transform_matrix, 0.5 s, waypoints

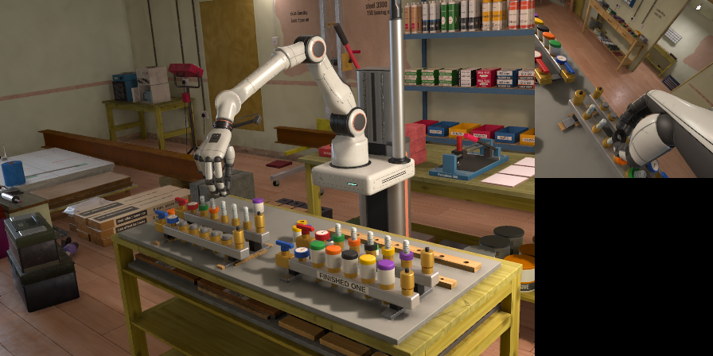R 748 18 204, -2 1 -100, 93 36 -1, 23, tips 21 44 176, 34 90 178, 9 88 178, -15 61 79, -31 59 72. Base. Camera 1916 1473 742, -66 -70 -27, -71 70 -8
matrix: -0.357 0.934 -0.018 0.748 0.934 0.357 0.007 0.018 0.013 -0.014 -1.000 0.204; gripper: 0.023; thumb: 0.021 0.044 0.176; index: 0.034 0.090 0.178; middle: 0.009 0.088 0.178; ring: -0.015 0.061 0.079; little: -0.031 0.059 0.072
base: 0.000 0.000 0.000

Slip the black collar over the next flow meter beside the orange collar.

matrix: -0.346 0.938 -0.003 0.759 0.938 0.346 0.007 0.017 0.008 -0.001 -1.000 0.197; gripper: 0.008; thumb: 0.023 0.063 0.171; index: 0.033 0.079 0.175; middle: 0.008 0.079 0.174; little: -0.030 0.059 0.072
